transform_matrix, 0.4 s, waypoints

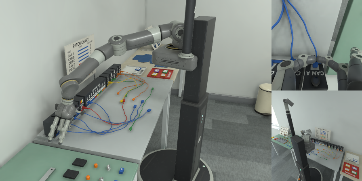R 423 668 50, 11 12 -99, -31 95 8, 0, tips 0 -14 158, 30 112 167, 0 8 160, -30 107 170. Base. Camera -505 1522 820, 45 -80 -40, -87 -50 1
matrix: -0.945 -0.309 0.111 0.423 -0.295 0.947 0.124 0.668 -0.143 0.084 -0.986 0.050; gripper: 0.000; thumb: 0.000 -0.014 0.158; index: 0.030 0.112 0.167; middle: 0.000 0.008 0.160; ring: -0.030 0.107 0.170
base: 0.000 0.000 0.000

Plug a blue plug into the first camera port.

matrix: -0.938 -0.326 0.116 0.434 -0.311 0.942 0.129 0.670 -0.151 0.085 -0.985 0.051; thumb: 0.000 -0.009 0.155; index: 0.030 0.105 0.172; middle: 0.000 0.000 0.156; ring: -0.030 0.096 0.176
